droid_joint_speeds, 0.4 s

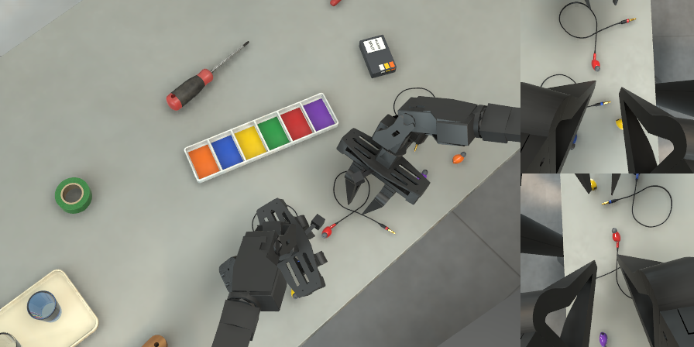R joints 35 31 84 31 58 92, 429 -103 80, -11 45 -88, 95 30 4, 26. L joints 47 38 73 22 50 117, 412 3 72, 2 -45 -89, -99 13 -9, 30. Camera 131 233 1240, 34 -18 -92, -54 -84 -4

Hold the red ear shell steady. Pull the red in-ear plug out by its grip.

[0.03, 0.00, 0.32, 0.37, -0.60, 0.12, 0.60, 0.11, -0.05, 0.34, 0.04, -0.72, 0.49, 0.55]
